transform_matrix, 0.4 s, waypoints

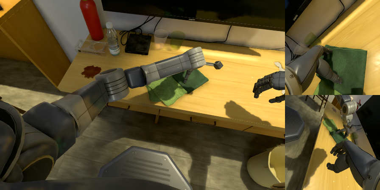R 449 -390 629, 0 0 -100, 31 95 0, 36, tips 15 21 124, 21 72 125, 4 72 125, -12 73 122, -28 76 109. L 610 -114 519, 1 0 -100, -100 3 -1, 96, tips 15 12 123, 21 -105 124, 4 -106 125, -12 -107 122, -28 -104 102. Camera 98 12 1104, 49 10 -86, 20 -98 0
right matrix: -0.952 0.306 0.004 0.449 0.306 0.952 -0.002 -0.390 -0.004 -0.001 -1.000 0.629; gripper: 0.036; thumb: 0.015 0.021 0.124; index: 0.021 0.072 0.125; middle: 0.004 0.072 0.125; ring: -0.012 0.073 0.122; little: -0.028 0.076 0.109
left matrix: -0.029 -1.000 0.005 0.610 -1.000 0.029 0.004 -0.114 -0.004 -0.005 -1.000 0.519; gripper: 0.096; thumb: 0.015 0.012 0.123; index: 0.021 -0.105 0.124; middle: 0.004 -0.106 0.125; ring: -0.012 -0.107 0.122; little: -0.028 -0.104 0.102

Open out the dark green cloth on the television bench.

right matrix: -0.952 0.306 0.003 0.449 0.306 0.952 -0.002 -0.390 -0.004 -0.001 -1.000 0.629; gripper: 0.037; thumb: 0.015 0.020 0.125; little: -0.027 0.075 0.109
left matrix: -0.434 -0.901 -0.003 0.590 -0.901 0.434 -0.002 -0.148 0.004 0.002 -1.000 0.516; index: 0.021 -0.104 0.124; middle: 0.005 -0.104 0.126; ring: -0.013 -0.107 0.122
